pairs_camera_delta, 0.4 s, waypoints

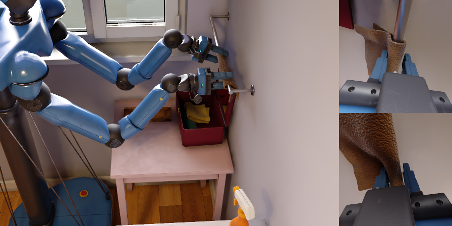R 228 -125 1613, 100 -6 2, -3 -75 -66, 32. L 217 -227 1730, 91 28 30, 41 -70 -59, 32. Base. Camera 1468, 0 -75 -66

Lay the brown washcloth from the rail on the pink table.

R: position x=-2 y=+0 z=+0 rotation rx=-0.3 ry=-0.1 rz=+0.1 grip=-1 | L: position x=-4 y=-2 z=-1 rotation rx=-0.1 ry=+0.1 rz=-0.4 grip=-1 | base forward=+0 left=+0 turn_left=+0.0
